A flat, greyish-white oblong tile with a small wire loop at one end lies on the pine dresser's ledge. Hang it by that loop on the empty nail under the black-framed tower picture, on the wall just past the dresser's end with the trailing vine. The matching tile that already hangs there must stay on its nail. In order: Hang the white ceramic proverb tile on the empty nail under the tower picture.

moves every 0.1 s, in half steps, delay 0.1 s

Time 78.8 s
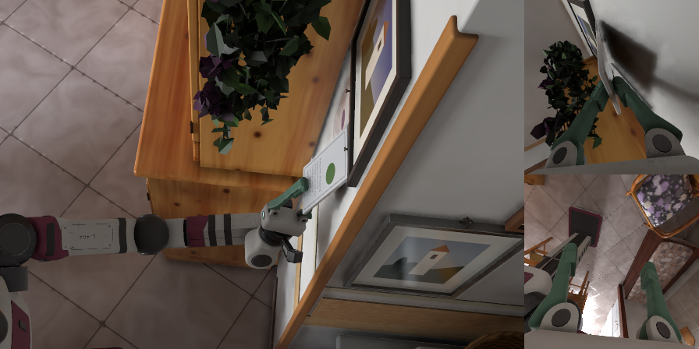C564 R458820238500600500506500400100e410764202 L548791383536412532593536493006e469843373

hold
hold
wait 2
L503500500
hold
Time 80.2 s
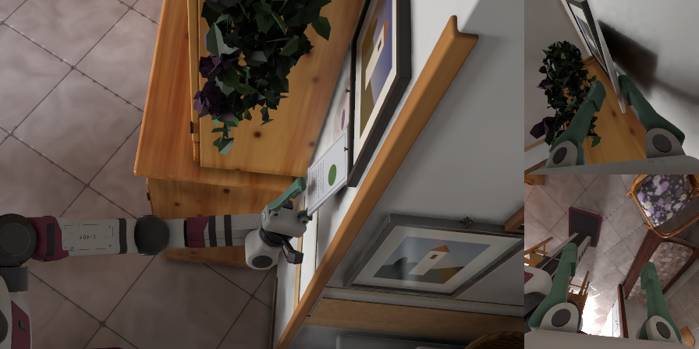C564 R458820237500600500506500400100e410764202 L549792383537413532593537493022e469843373

L506498500500500503500
L511498499500500506514
L510502498502500507500
L508508497502500507500
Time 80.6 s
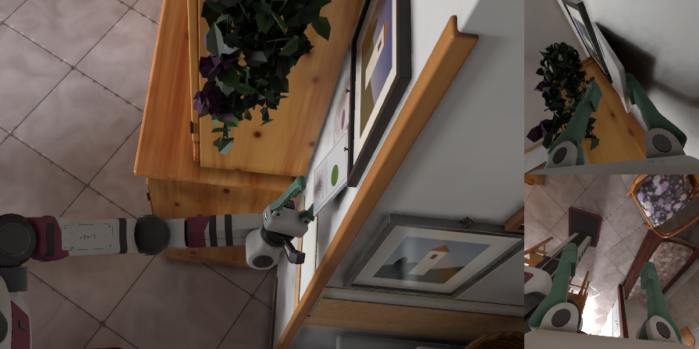C564 R458820237500600500506500400100e410764202 L550792383540414532592540493040e469842373

L505514497
L500516497
L498522496
L500530497
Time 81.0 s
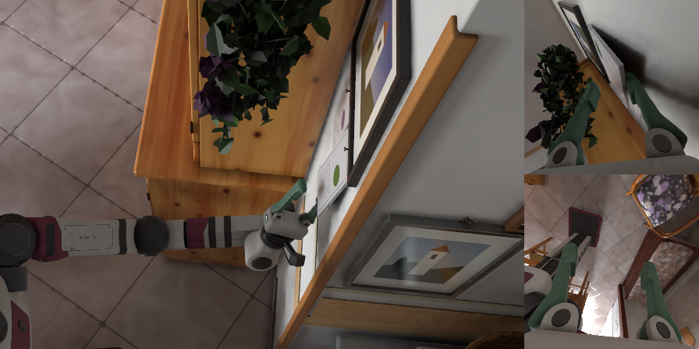C564 R458820237500600500506500400100e410764202 L551795382541414531591541493040e469843373

L500534497
L497536497
L484540500
L465544504
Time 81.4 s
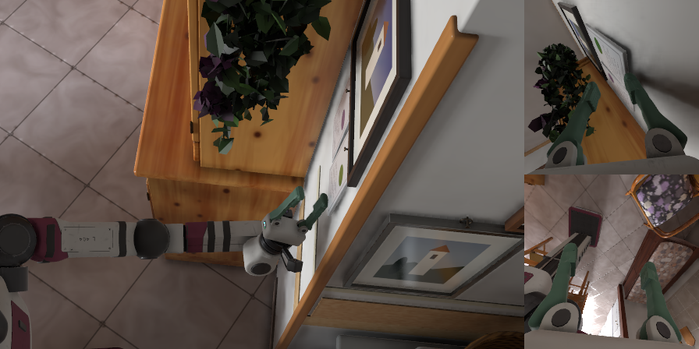C564 R459820237500600500506500400100e410764202 L550804381541414531591542493040e467846372

L440540508
L418534511
L412526513
L417518512
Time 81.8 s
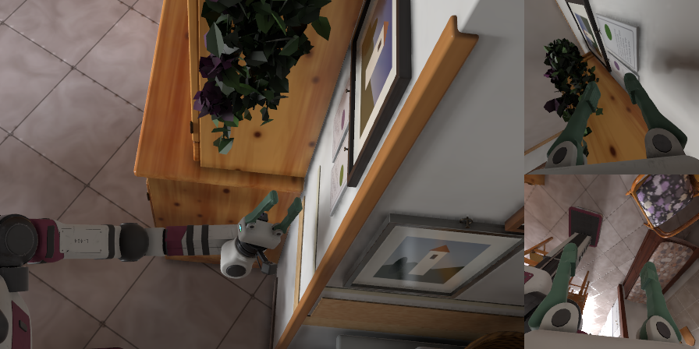C564 R459820237500600500506500400100e410764202 L536811383542415532590542493040e456861375

L434512508
L456508504
L479504503
hold
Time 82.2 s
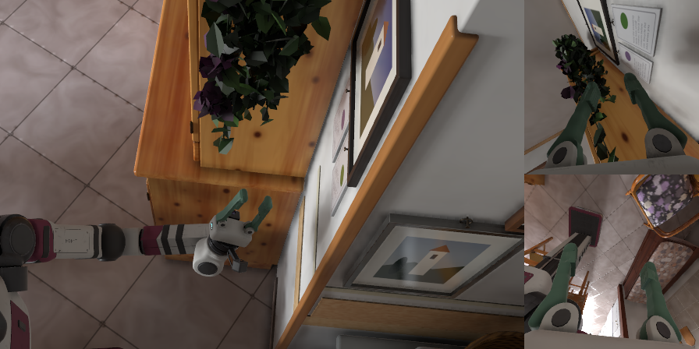C564 R458820237500600500506500400100e410764202 L524814384542415531590542493040e443872378

hold
hold
hold
hold
hold
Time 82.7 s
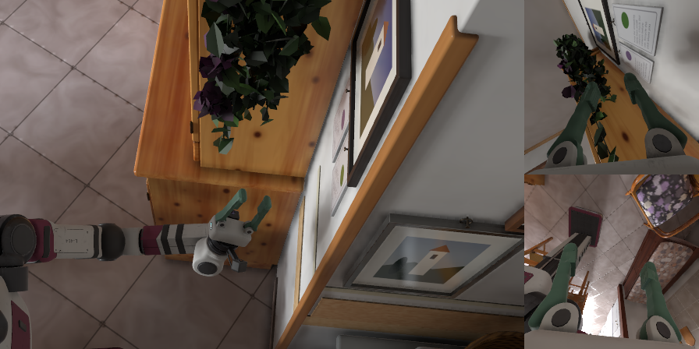C564 R458820237500600500506500400100e410764202 L523814384541414531591541493040e443872378

L499498501
hold
hold
hold
hold
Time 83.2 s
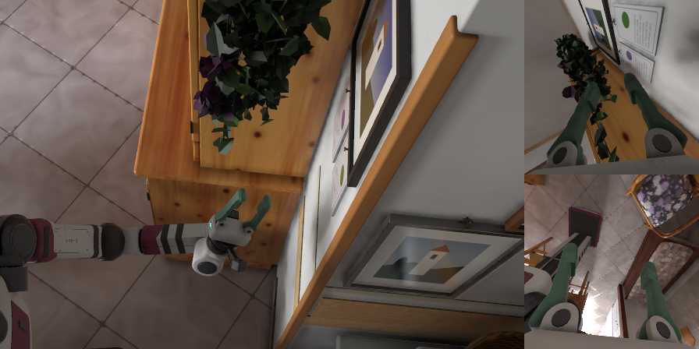C564 R458820237500600500506500400100e410764202 L523814385541414531591541493040e443872378

hold
hold
hold
hold
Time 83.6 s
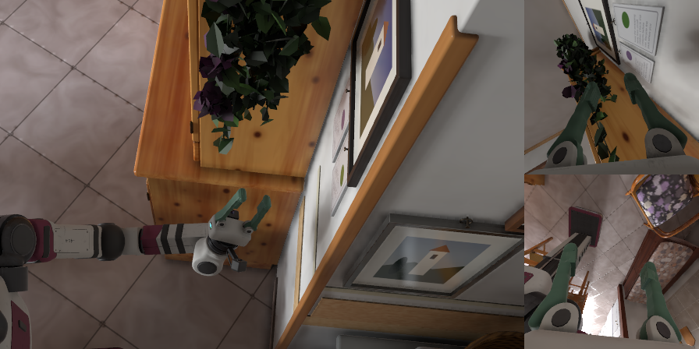C564 R458820237500600500506500400100e410764202 L523814385541414531591541493040e443872378

hold
hold
hold
hold
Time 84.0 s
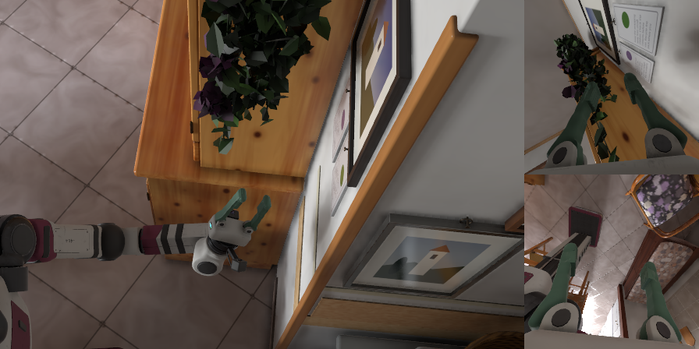C564 R458820237500600500506500400100e410764202 L523814385541414531591541493040e443872378

done
